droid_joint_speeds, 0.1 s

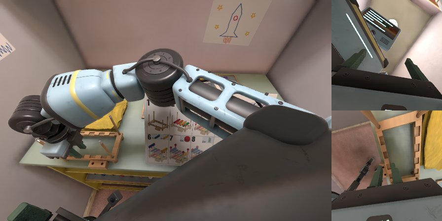R joints 113 -12 -105 63 -83 77 17, 482 129 95, 0 0 -100, 85 -53 0, 24. L joints 1 6 -28 126 164 -71 27, 225 92 306, 0 -20 98, 77 63 13, 110. Torso joints 440. Base. Head -30 50. Camera 162 -39 547, 56 -32 -77, -50 -87 0

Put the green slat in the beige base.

[0.44, 0.17, 0.33, 0.18, 0.24, 0.38, -0.04, 0.78, 0.01, 0.00, 0.00, 0.00, 0.00, 0.00, 0.00, 0.00, 0.000, 0.000, 0.000, 0.00, 0.00, 0.00]
